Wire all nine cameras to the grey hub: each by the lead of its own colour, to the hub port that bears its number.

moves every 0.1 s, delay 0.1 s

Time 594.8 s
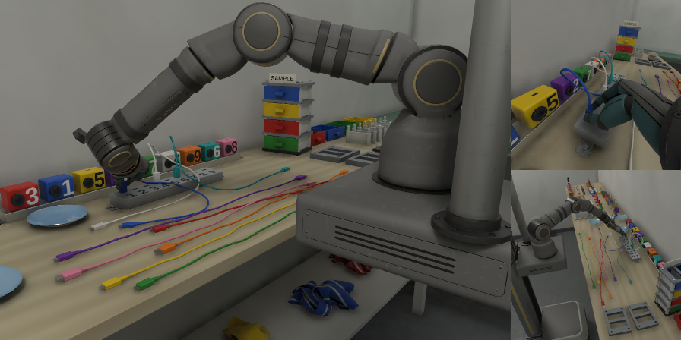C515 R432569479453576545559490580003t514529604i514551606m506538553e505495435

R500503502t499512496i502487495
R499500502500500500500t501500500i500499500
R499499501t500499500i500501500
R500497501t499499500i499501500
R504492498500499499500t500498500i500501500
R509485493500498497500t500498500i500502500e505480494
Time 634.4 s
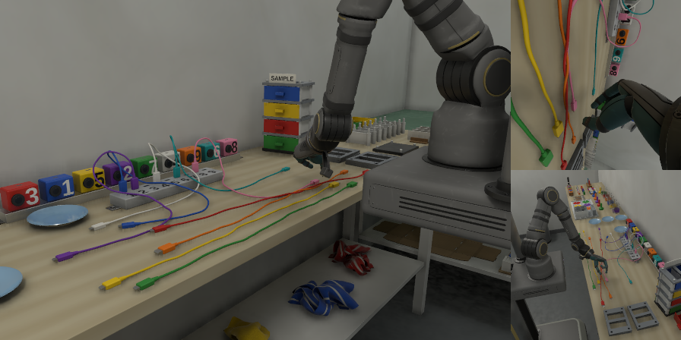C515 R538569512545564563419500558011t513523604i513557606m505537562e556463446

hold
hold
hold
R500502504i500499500
R499505508499501500500
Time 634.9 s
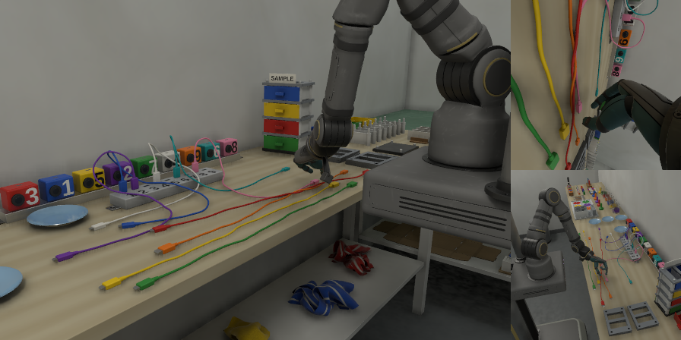C515 R538571512545564563419500558011t513523604i513557606m505537562e555465446

R498509512499502500500
R498513515500503500500
R498515515
R499516513500502500500
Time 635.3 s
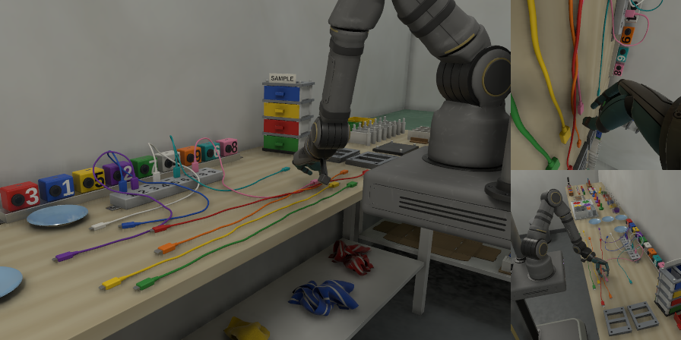C515 R538573514546564561420500559011t513523604i513556606m505537562e552467447

R500514509
R500511505
hold
Rt500501500
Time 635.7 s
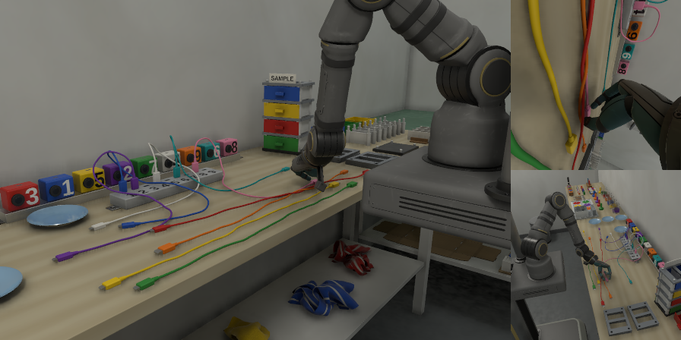C515 R538578518547564561421501561011t512523604i513556606m505537562e548472448

hold
Rt502501500
Ri500500499
Rt503501500
Rt502503500i500496500
R501501502t502505500
Ri501496500
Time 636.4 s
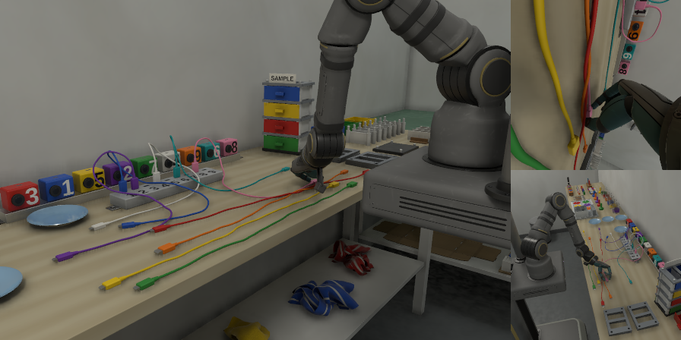C515 R538578517547564561421501561010t511523604i512555605m506537562e548473448

Rt502506500i501494500
R501501502t502506500i501494500
R501499502t502506500i501493500
R501495502500501501500t502507499i501492499
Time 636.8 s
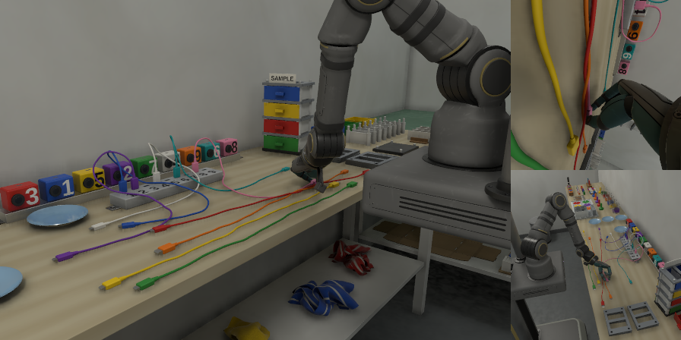C515 R538578518547564561421500561004t511527605i513551607m506537562e548472448

R499485503500503504500t502504499i501494499
R497473505499506508500t502508498i502490497m500500499
R493460510499511514500t502509498i502490497m500500497
R489451515498516520500t501508498i501491497
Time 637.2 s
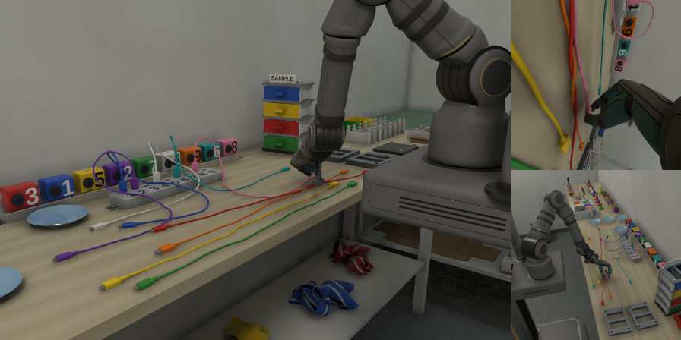C515 R537573518546566559423497564003t512527605i514549606m506537562e550470449

R484448521498522525500m500500497
R480448525498524529500m500500497
R477450529498526531500
R475452531499526532500
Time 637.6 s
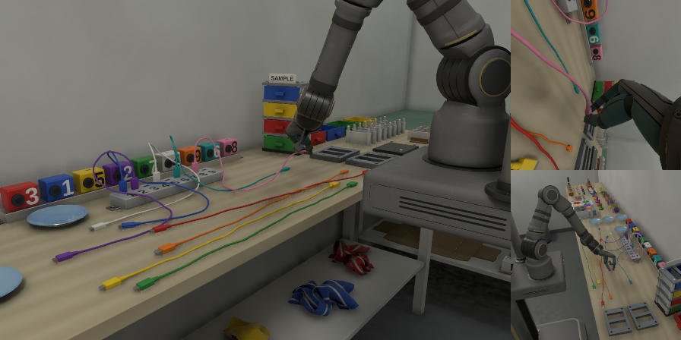C515 R531556525537581546445478581003t512527605i513548606m506537558e563457454

R474455533499526533500
R472458534499525533500t501509497m500500499
R471463536499524533500t501510497i502490497m500500498
R468468538499523533500t501511497i502489497
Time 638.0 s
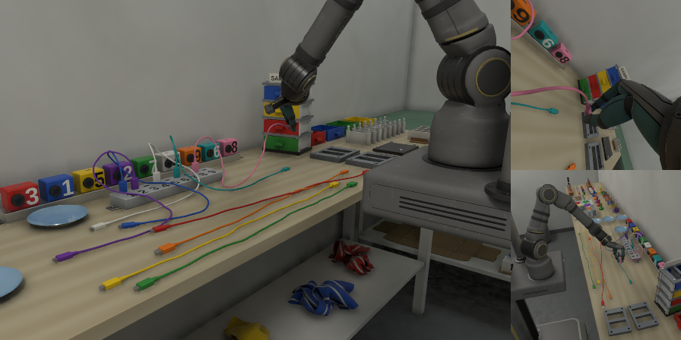C515 R523545533521590538475467591003t512527605i513548606m506537557e566455457

R466476540500522533500t501512497i502488496m500500498e484511510
R464483542500522534500t502513496i502487495m500500498e477517512
R463492543500521534500t502514496i502486495e473522515
R462498543499520534500m500501498e472526519
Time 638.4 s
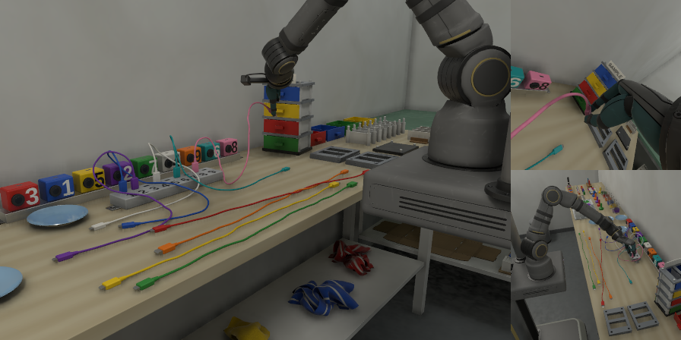C515 R512538545497594535510465593002t511528605i514548606m506537554e563457461

R462506543499519534500e471530522
R462512541498519534500t503514496e471533524
R463520539498519534500
R465527537498518533500
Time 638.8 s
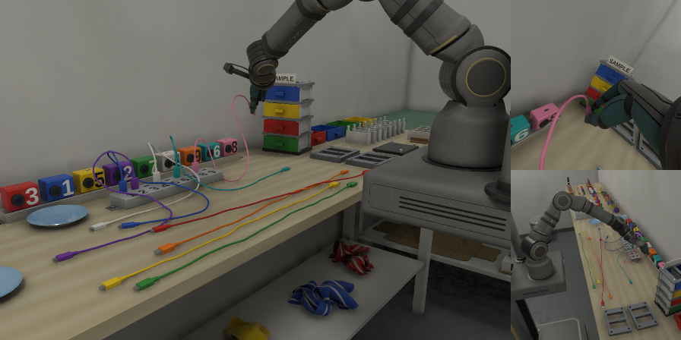C515 R499539558471588537541476588002t511528605i514548606m506538553e554466467

R467533533498516530500
R469537529498513526500
R473535524498509519500
R478532520498506513500
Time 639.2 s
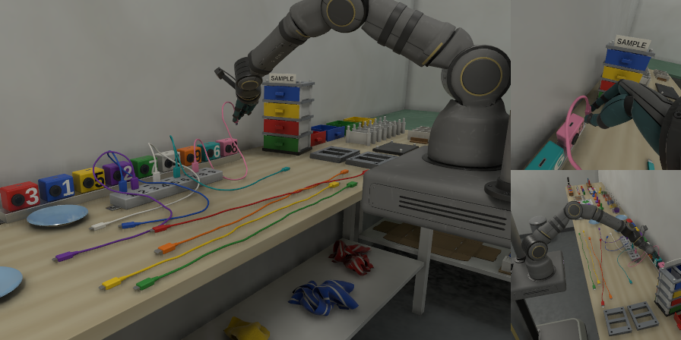C515 R488548569452577542560494580002t511528605i514548606m506538553e546479476

R484524515
R490517510
Rt503512496i502487495
R498504502t502509498i501491497
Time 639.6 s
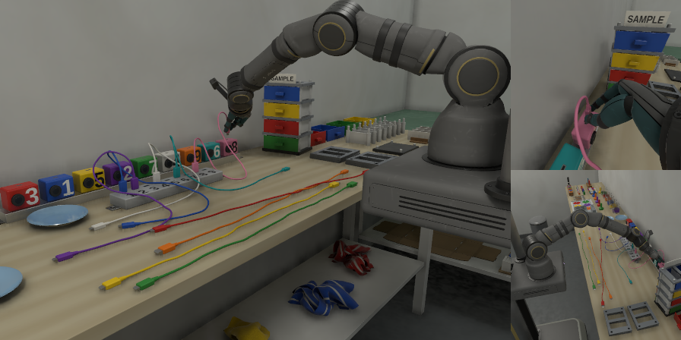C515 R483556573448574543563500577002t512528605i514548606m506538553e543490482

Rt502508498i501492497m500499501
Rm500499502
Rm500499503
hold
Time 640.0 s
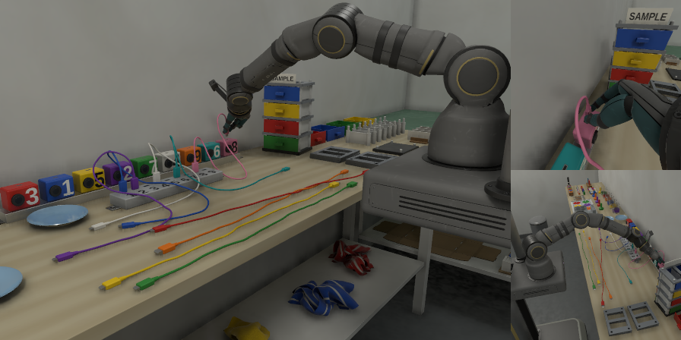C515 R482557573448574543563500577003t512528605i514548606m506537554e543491483

hold
R500499501499502501500t502509497i501491497
R500499501497503502500
R501500501496504503500
R501501502495503503500
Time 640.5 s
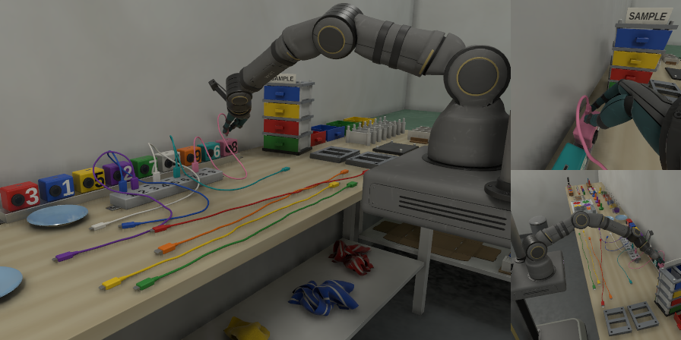C515 R482556573448574543564501577002t512528605i513548606m506537556e543491483

R501502501
R501504501498501501500
R501505501
R500505500
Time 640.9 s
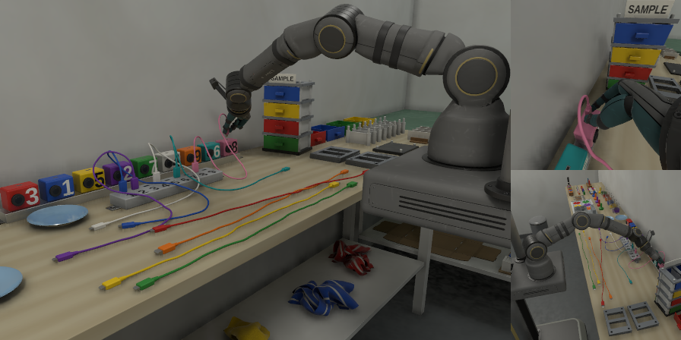C515 R482557574447574541566506575002t512528605i513548606m506537556e544491485

R499503501
R498501501
R497500501
hold
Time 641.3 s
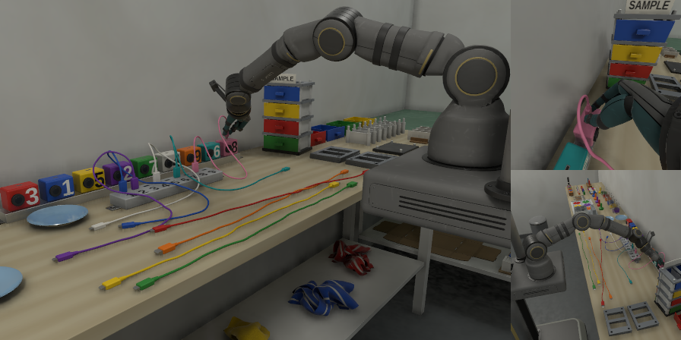C515 R482558574447574541566506575002t512528605i513548606m506537556e544492485

R500500500
R502499501
hold
R502500501
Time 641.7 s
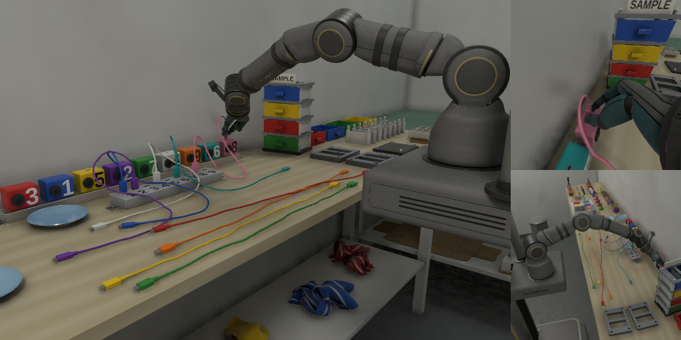C515 R481559574447574541566506575002t512528605i513548606m506537556e544493486

hold
R501502500
R501503500
R500504500
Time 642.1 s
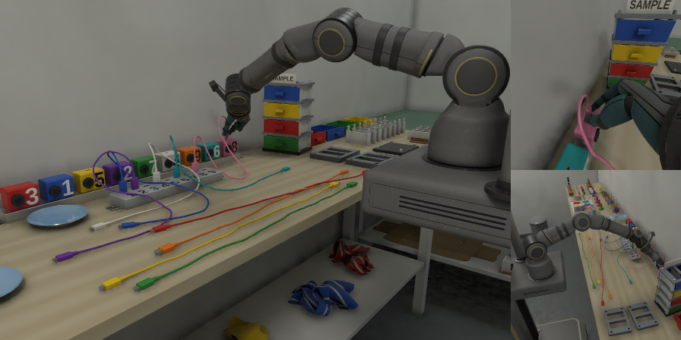C515 R482559574447574541566506575002t512528605i513548606m506537556e544493486

R499504500
hold
R498503499t500510498i501490497m500501499
Rt500511497i502489496
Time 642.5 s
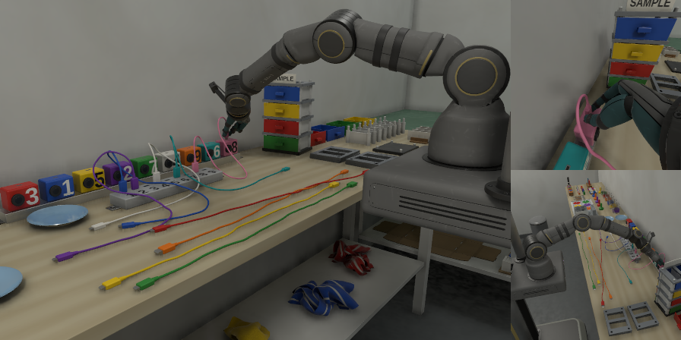C515 R482560574447574541566506575002t513528605i513548606m506537556e544494486

R501502500501499499500t500512497i502487496m500501498
R503503501t501513496i503486495
R504503502t501515495i503485494m500500498
Rt501516495i502484494
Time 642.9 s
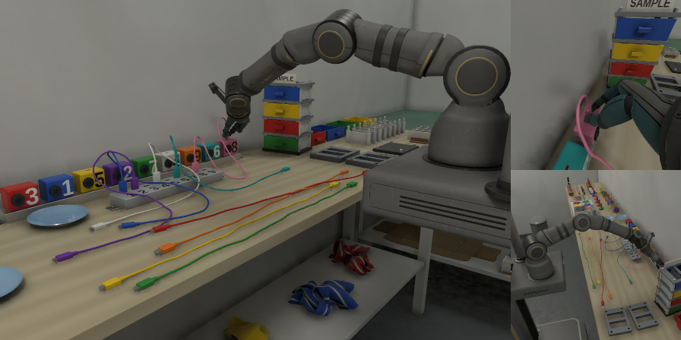C515 R482560574447574542566505575003t512528605i515548606m506538554e544493485

R500502502
R497503501
hold
hold
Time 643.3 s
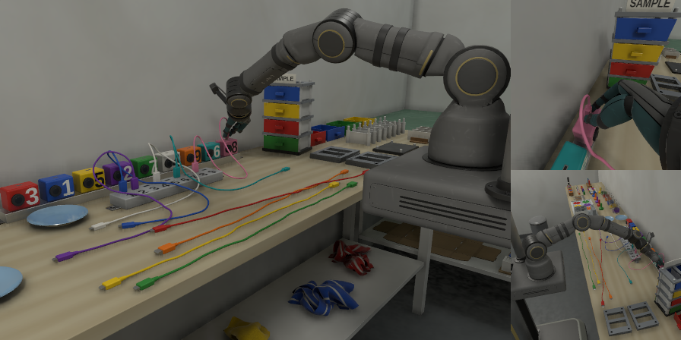C515 R482560574447574542566505575003t512528605i513547606m506538553e544493485

R500503501
hold
hold
hold
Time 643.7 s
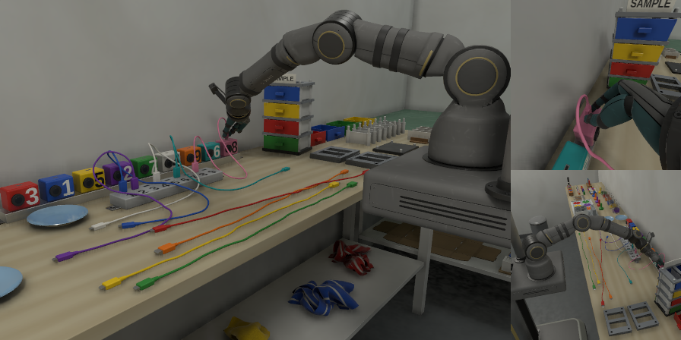C515 R482560574447574542566505575002t512528605i513548606m506538553e544494485

R501504500t502520493i504481492
R502504499500499499500t502521492
R502504499i504480491
R501504500
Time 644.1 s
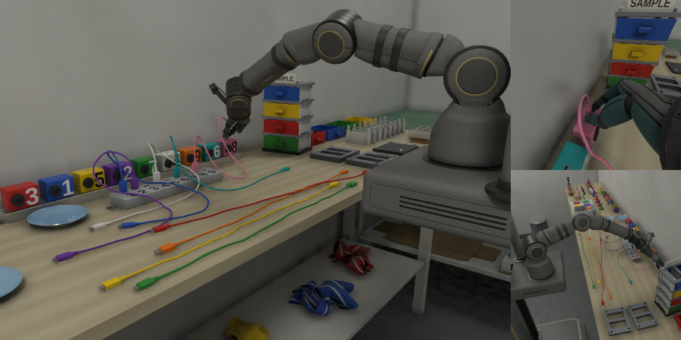C515 R482560574447574542566504575002t512528605i513548606m506538553e544494485

R499504502
R497504504
R497504504500500500500
R498504503
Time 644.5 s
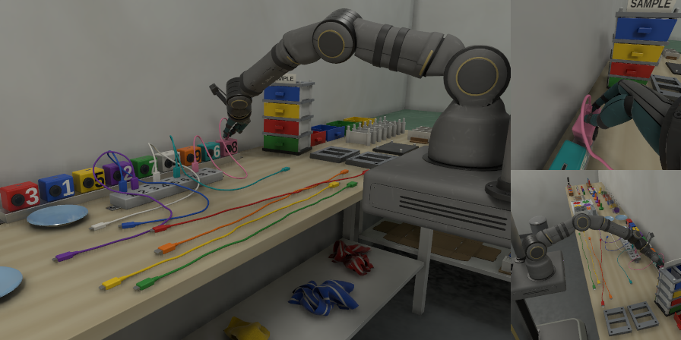C515 R482560574447574541565504576002t512528605i513547606m506538553e543494485

R501505500
R503505498
R503505498500500499500
hold
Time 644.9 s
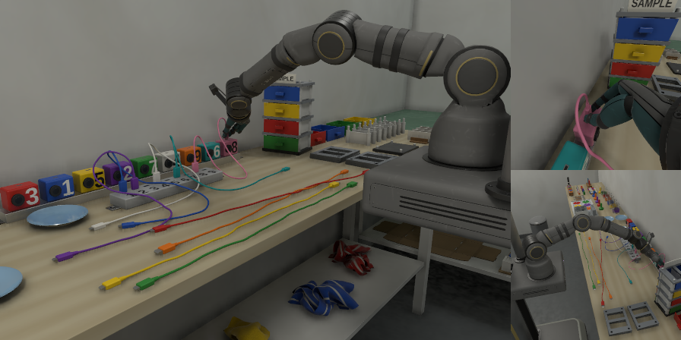C515 R482560574447574542565504576002t513528605i513547606m506538553e543494485

R499505502
R497505503
R497506503
R498506503500500499500
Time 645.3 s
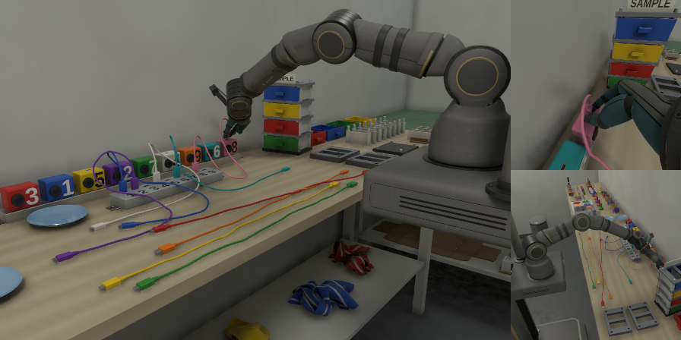C515 R482560574447574542565503576002t513528605i513547606m506538553e543494485

R500507501
Rt500521492
hold
hold
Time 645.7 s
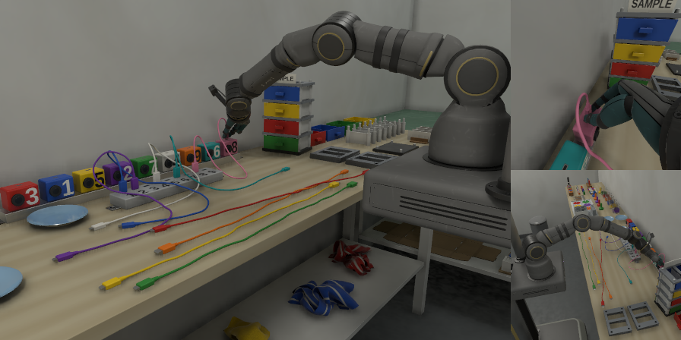C515 R482561574448574542565503576002t513528605i513547606m506538553e543495485

R500506501
hold
hold
R500503501500500500500
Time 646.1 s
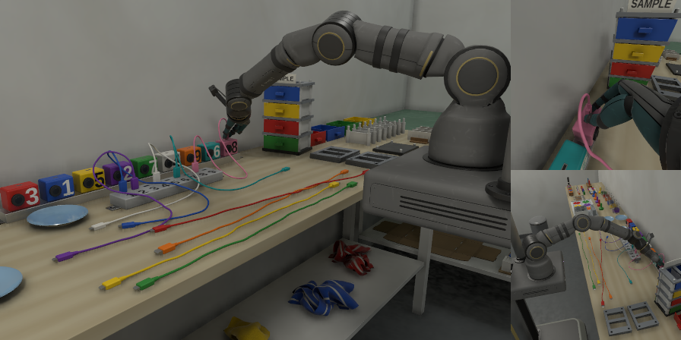C515 R482561574448574542565502576002t512528605i513547606m506538553e543494485

R500500500
R500499500
R500499501
R499499501
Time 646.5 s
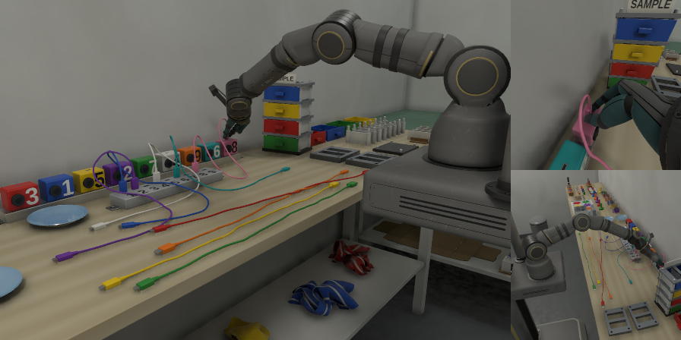C515 R482560574448574542565502576002t511528605i513548606m506538553e543494485

R499500502
R498500502
R498500502
hold
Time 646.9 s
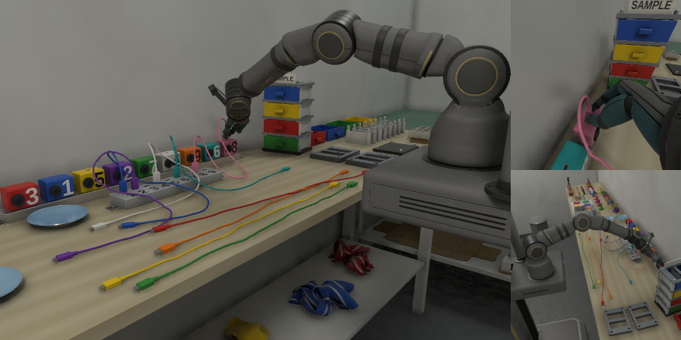C515 R482560574448574542565502576002t511528605i513548606m506538553e543494485

hold
hold
hold
R500502501
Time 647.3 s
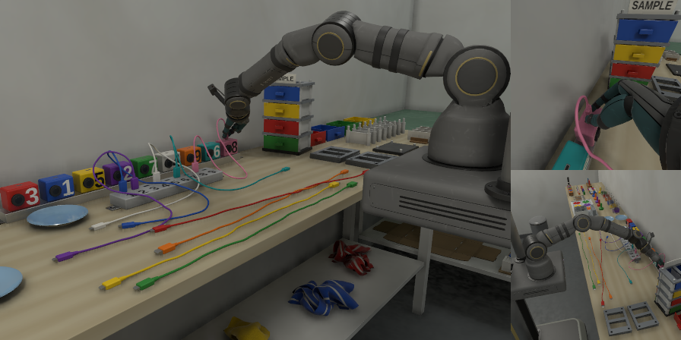C515 R481560574448574542565502576002t510528605i513548606m506538553e543494485

R501504501
R501505501
R501506501
R501507501
R501508501
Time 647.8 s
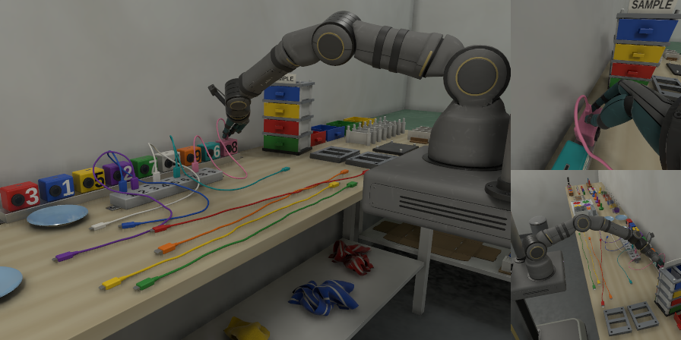C515 R481560574447574542565503576002t511528605i513547606m506538553e543495485

hold
hold
R500507502
hold
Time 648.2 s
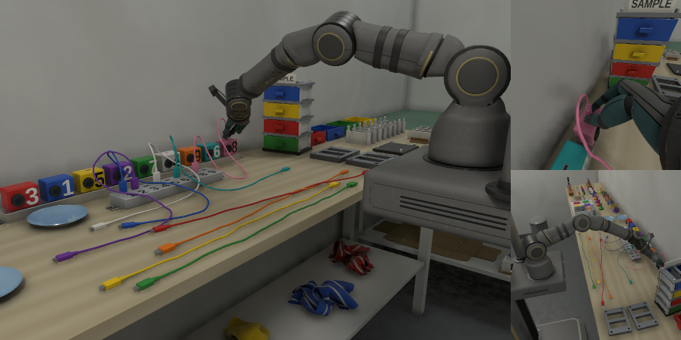C515 R482561574447573543565502576002t511528605i513547606m506538553e543495485

hold
hold
R500503501t501516495i502485495
R500500500500500500500t500506499i501495499
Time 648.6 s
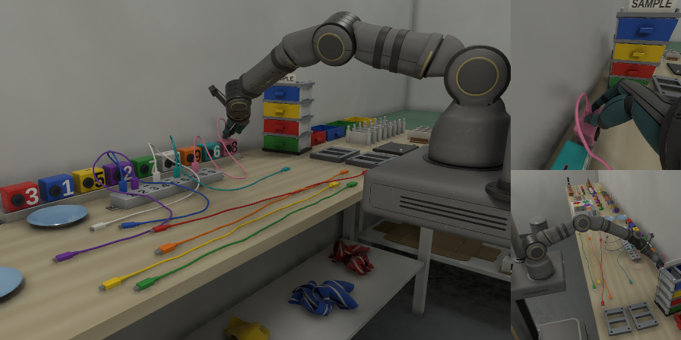C515 R482561574447573543565502576002t511528605i513547606m506538553e543495485

R500499500t500499500i500501500
R500499500t500499500
R501496499500499499500t500498499i500501499
R503493498499499497500t500498499i500502499
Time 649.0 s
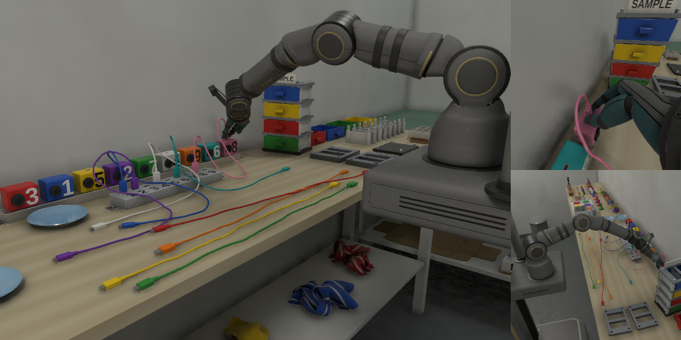C515 R481560574447574542565502576005t511526605i513549606m506538553e543494485

R504490497499499496500t500495499i499506499m500500501
R504490497499499495500t501493500i499510499m500500502
R504493497t501496500i499507500m500499506
Rt501499500i500503500m500499503
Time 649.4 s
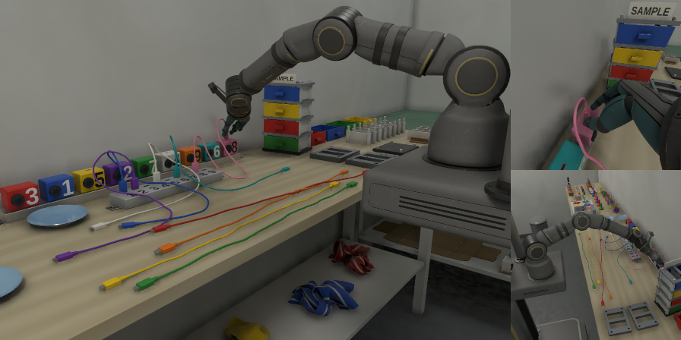C515 R482558573449576541564501577012t511522604i513555605m506538554e544492485

Rm500499506
hold
Ri500499500m499500504
hold
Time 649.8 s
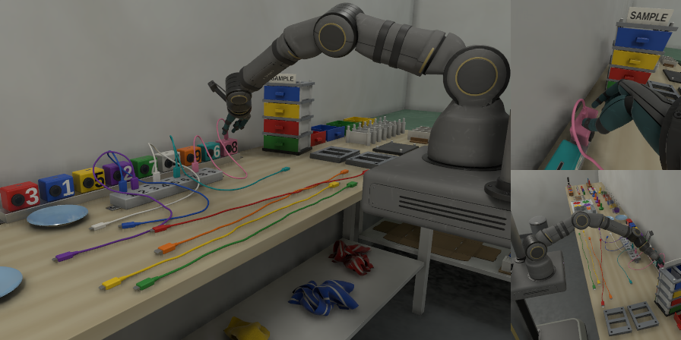C515 R483557573451577541564500577014t512520604i513558605m506536560e544491484

R499500501t500502500i500498500
R496501504t500505500i500495500
R493502506
R493502506t500504500i500495500
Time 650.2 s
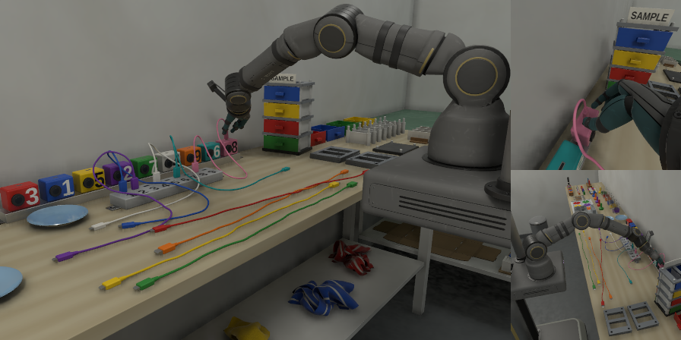C515 R482557573451577541564500577010t512523604i513555605m505536562e544491485

Rt500504500i500495500
Rt500504500i500495500
R500500501t500504500i501495500
Rt501504499i501495499
